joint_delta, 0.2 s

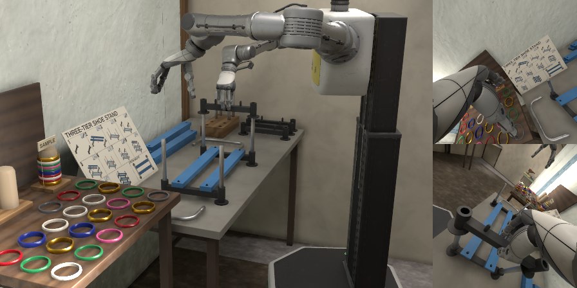R joints 28 77 -44 136 82 -49 -17, 454 -241 248, 0 1 -100, 26 96 1, 17, tips 16 33 134, 26 66 136, 7 66 135, -12 47 60. L joints 72 90 -67 109 -97 50 -151, 595 320 434, 7 -2 -100, -97 25 -7, 104, tips 9 10 133, 25 -112 135, 6 -113 135, -11 -113 131. Torso joints 743. Base. Camera 355 2009 809, 6 -95 -31, -100 -7 0

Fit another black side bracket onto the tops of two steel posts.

R500500500500500500500485t497522493i498487496m500491496r500499500
